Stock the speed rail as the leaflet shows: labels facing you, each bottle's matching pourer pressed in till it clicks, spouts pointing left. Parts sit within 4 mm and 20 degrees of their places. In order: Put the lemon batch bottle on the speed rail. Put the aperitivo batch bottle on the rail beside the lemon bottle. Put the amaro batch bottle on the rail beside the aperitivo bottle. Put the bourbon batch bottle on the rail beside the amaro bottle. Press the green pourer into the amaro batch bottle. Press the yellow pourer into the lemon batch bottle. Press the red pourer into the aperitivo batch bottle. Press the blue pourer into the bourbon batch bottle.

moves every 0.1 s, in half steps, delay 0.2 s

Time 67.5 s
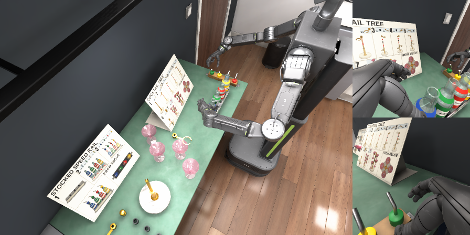C557 R562781551492573432401490501054t513506605i520573606m505573605r491534556l482533550e656727565 L542750438550564559576500435081t513511603i517411604m503410605r490410602l476412586e603705367

hold
hold
R504498502 L504498502
hold
R504498502
L504498502
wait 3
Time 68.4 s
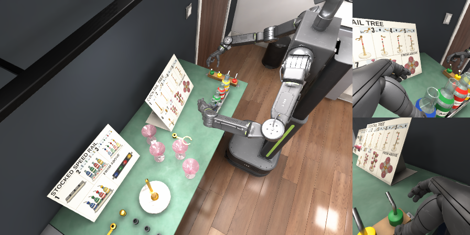C557 R562781552492573432401490501054t513506605i520573606m505573605r491534556l482533550e656727565 L542750439550564559576500435081t513511603i517411604m503410605r490410602l476412586e603705367

R502506492t500505500i500496500m500495500
R501516482
R498530470m500495500
R496538464t500504500i500496500m500495500
R498538464t500504500i500496500m500495500
R500530470i500495500m500495500
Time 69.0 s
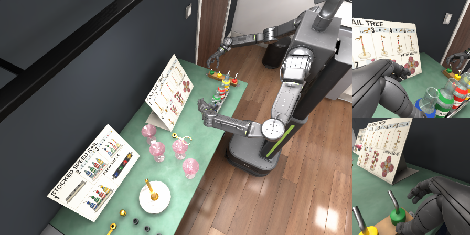C557 R562784549492573432401490501045t513511605i520569606m505568605r491534556l482533550e654728562 L542750439550564559576500435081t513511603i517411604m503410605r490410602l476412586e603705367

R501518480t500504500i500495500m500495500
Rt500504500i500494500m500495500
Rt499504500i500494500m500495500
Rt499504500i500494500m500495500
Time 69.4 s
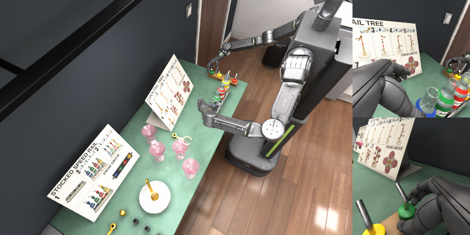C557 R561789544492573432401490501035t513515605i520564606m505561605r491534556l482533550e653730559 L542750439550564559576500435081t513511603i517411604m503410605r490410602l476412586e603705367

Rt500505500i500494500m500497500
Rt500505500i500494500m500500499
Rt500502499i500498499m500498499
Rt500507498i500496498m500495498r500500499l500500499
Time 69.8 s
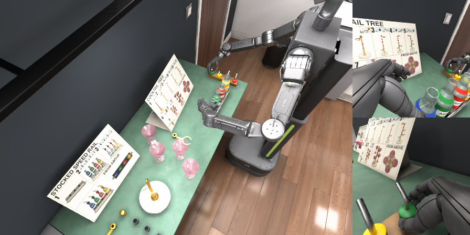C557 R561789544492573432401490501027t513518605i520557606m505558606r491534556l482533550e653730559 L542750439550564559576500435081t513511603i517411604m503410605r490410602l476412586e603705367

Rt501511497i499495498m500492498r500500497l501500498
Rm500493498
Rl501500498
Rr500500498l501500498
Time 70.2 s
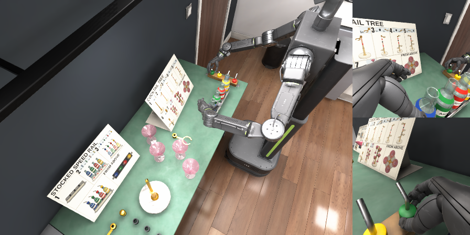C557 R561789544492573432401490501025t513519604i520556605m505558605r491534554l482533548e653730559 L542750439550564559576500435081t513511603i517411604m503410605r490410602l476412586e603705367

R502490500r500500498
R502474502r500500498l500500498e511494521
R502454500e520490531
R502440496r500500498l500500498e524486537
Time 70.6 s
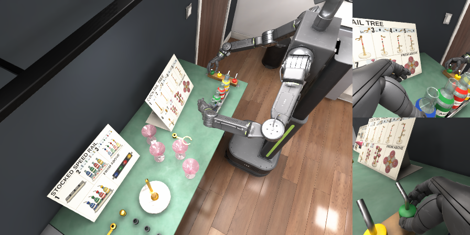C557 R561788544492573432401490501024t513520604i520555605m505558605r491534552l483533546e654730560 L542750439550564559576500435081t513511603i517411604m503410605r490410602l476412586e603705367

R501428476498498502500
R497416448496496502500t500512497i500496499m500492497r500501498l500501498
R492408419494494502500t500514497i500495499m500491497r500501498
R487400399492492504500 L502498500
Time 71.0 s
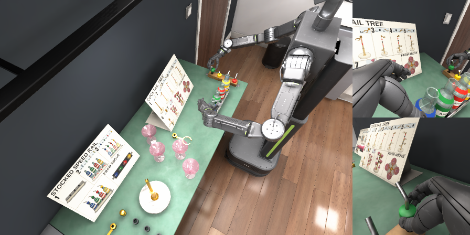C557 R560778541492573432401489501024t513520604i520555605m505558605r492534550l482533544e658728566 L542750439550564559576500435081t513511603i517411604m503410605r490410602l476412586e603705367

R486394387492490504500r500501498l500501499
R484390383492490504500i499496499
R486392379492490504500
R491402373492492504500
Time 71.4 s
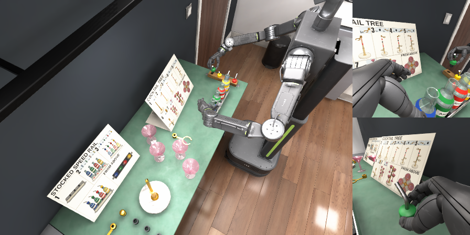C557 R558761524494570429401488497023t513520604i520554605m505558605r492535547l482535543e656725568 L542750439550564559576500435081t513511603i517411604m503410605r490410602l476412586e602705367

R497416364494494504500
R503428358496496504500
R510442350
R514450347498498504500
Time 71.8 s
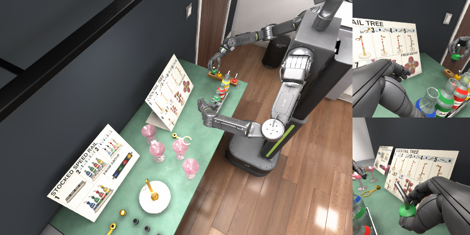C557 R556747502495568427401486493023t513520604i520554605m505558605r492535547l482535543e650724565 L542750439550564559576500435081t513511603i517411604m503410605r490410602l476412586e602705367

R516460349498500504500
R518468355
R516480379
R513496411
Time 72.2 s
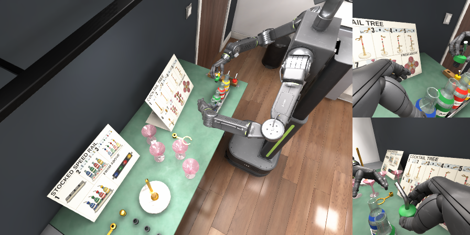C557 R558740478495567426402484492023t513520604i520554605m505558605r492535547l482535543e645728554 L542750439550564559576500435081t513511603i517411604m503410605r490410602l476412586e602705367

R509504444
R505508474500500502500
R505504490
hold
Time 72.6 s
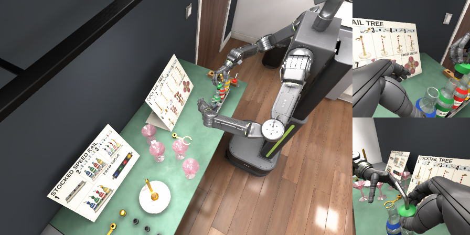C557 R559740466495567426402484493023t513520604i520554605m505558605r492535547l482535543e643731545 L542750439550564559576500435081t513511603i517411604m503410605r490410602l476412586e602705367

hold
hold
R502504500500502498500
R500510502500504496500
R500514502
